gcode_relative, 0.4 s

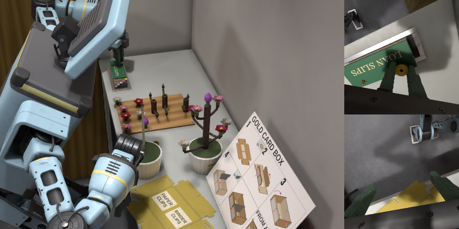R 289 -296 79, -20 0 -98, 0 100 0, 110. L 268 573 67, 0 -1 -100, 45 89 0, 23. Base. Camera 390 -1347 1183, 5 80 -60, 100 -6 0

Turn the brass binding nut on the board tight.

T2 G91 G1 X0.3 Y-0.3 Z0.0 A0.3 B0.0 C-45.1 S15.1
